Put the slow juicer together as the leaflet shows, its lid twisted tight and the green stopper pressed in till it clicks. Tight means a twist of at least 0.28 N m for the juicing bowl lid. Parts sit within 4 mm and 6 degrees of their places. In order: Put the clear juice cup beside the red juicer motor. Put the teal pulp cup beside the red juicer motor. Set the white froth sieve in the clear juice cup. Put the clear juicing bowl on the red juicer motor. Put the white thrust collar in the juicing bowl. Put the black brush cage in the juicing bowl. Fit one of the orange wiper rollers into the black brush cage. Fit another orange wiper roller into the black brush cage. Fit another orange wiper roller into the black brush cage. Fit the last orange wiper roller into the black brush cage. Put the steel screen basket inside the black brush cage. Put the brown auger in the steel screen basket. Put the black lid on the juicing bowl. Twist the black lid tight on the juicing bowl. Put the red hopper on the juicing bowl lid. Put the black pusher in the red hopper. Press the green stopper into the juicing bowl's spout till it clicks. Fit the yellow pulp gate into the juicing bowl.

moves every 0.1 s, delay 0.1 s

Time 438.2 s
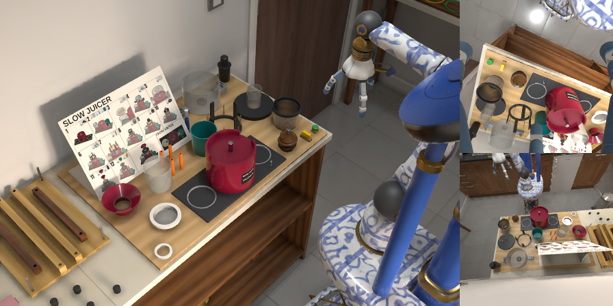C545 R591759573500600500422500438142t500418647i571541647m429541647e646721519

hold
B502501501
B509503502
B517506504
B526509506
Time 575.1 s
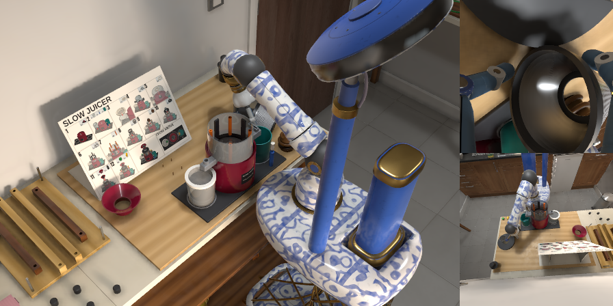C545 R521840636537592486586460467092t500464647i555531648m445530647e511738578

R500499500i496500500
R500496500
R500491500
R500482500
R500477500
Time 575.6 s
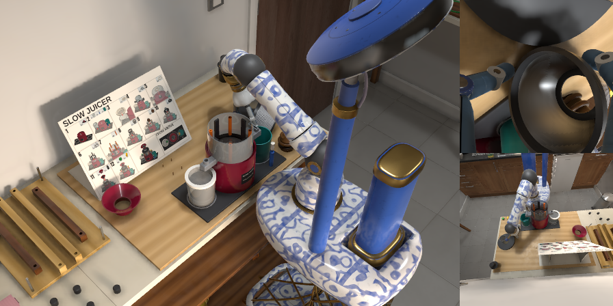C545 R521838636537592486586460467092t500464647i555531647m445530647e511736577

R500483500
R500493500
hold
hold
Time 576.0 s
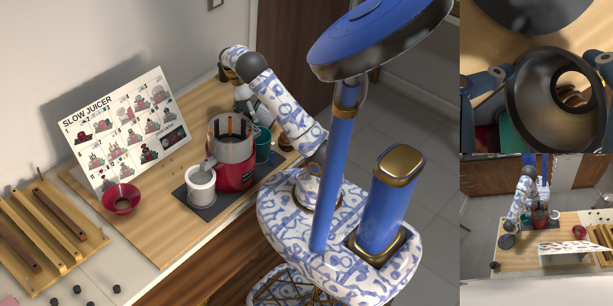C545 R521832636537592486586460467092t500464647i555531647m445530647e512734576

R497497499501500505500
R493495498502499511500
R492494498504498514500
R490494497504498516500
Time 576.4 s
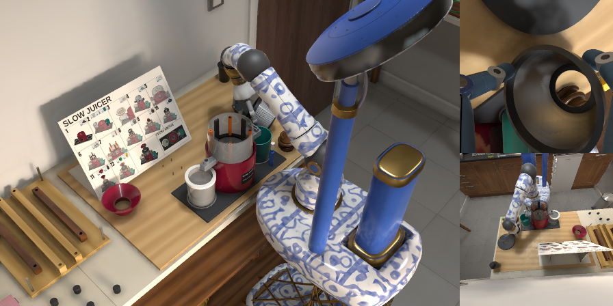C545 R519831636528595488590470467092t500464647i555531647m445530647e516729574

R489494497504499516500
R490495498504499516500
R490496497504498516500
R490496497504498517500
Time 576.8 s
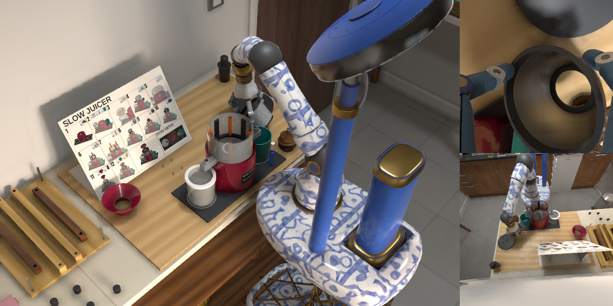C545 R514830635505600495595493468092t500464647i555531647m445530647e524720572

R490496497504498517500
R490496498504498516500
R489497497504499516500
R489497497505499516500
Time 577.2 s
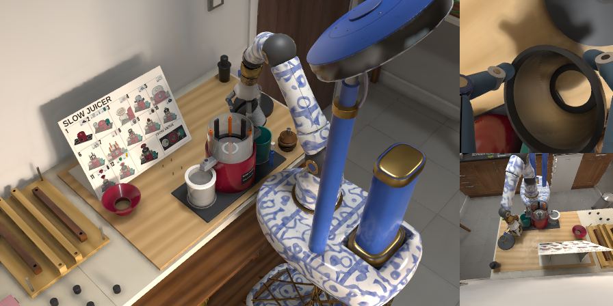C545 R509828634482598502594518472092t500464647i555531647m446531647e534715571

R490498497505498516500
R490498497505498516500
R490499498504499517500
R489500497505499517500
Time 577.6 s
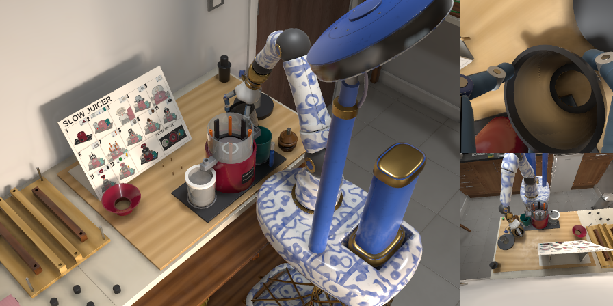C545 R503828633460591508588541476092t500464647i555531647m446531647e544712573

R489500497505498516500
R490500497505498516500
R490501497505499515500
R491501498504499513500
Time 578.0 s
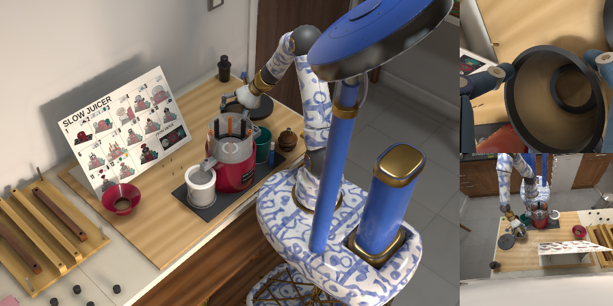C545 R498828632440579514577562482092t500464647i555531647m446531647e553713578

R494500499503499509500
hold
hold
hold
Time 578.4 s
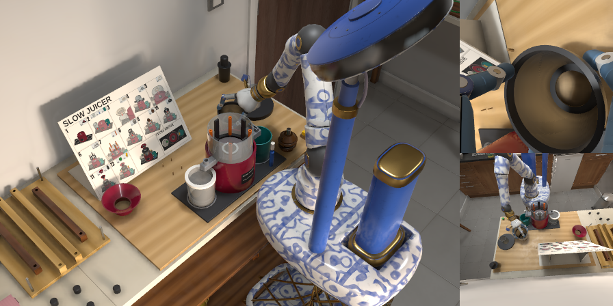C545 R496828632432572516570570485092t500464647i555532647m446531647e555715580

R500505500
R500510500e503506508
R500509500
R501505500
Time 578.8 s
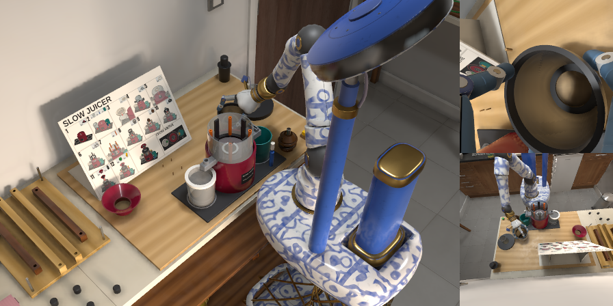C545 R496830632432572516570570485092t500464647i555532647m446531647e556717583

R501502499
hold
hold
hold
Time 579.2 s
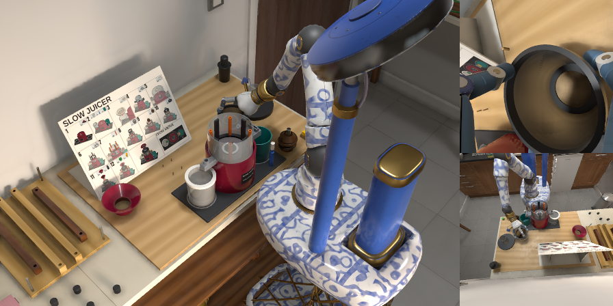C545 R496831632432572516570570485092t500464647i556531647m446531647e556717583

Rt500482501i503502501m497502501
Ri502501501
Rt500482500
Rt500487500i504502500m495503500
Rt500491500i505503499m494504499
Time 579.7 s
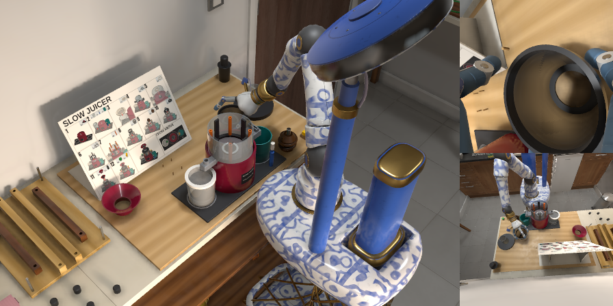C545 R496831632432572516570570485110t500444648i558533648m442533648e556717583

Rt500493500i506504499m494504499
Rt500494500i505504499m494504499
Rt500495500i504503499m495503499
Rt500495500i504502499
